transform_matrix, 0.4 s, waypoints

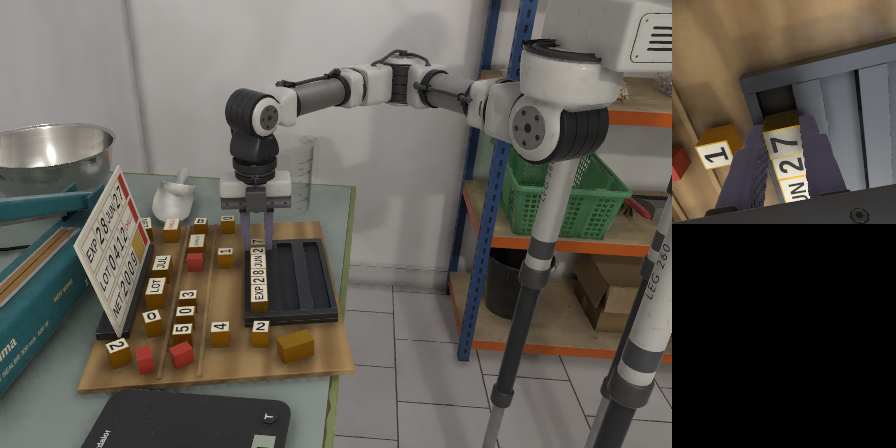R 670 -110 50, 0 1 -100, -100 1 0, 24. Base. Camera 669 707 521, -14 -87 -47, -99 14 3
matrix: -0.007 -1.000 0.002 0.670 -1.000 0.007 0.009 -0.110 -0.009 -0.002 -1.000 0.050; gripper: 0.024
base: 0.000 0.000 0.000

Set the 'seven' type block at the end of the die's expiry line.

matrix: -0.008 -1.000 -0.002 0.670 -1.000 0.008 0.007 -0.108 -0.007 0.002 -1.000 0.045; gripper: 0.035
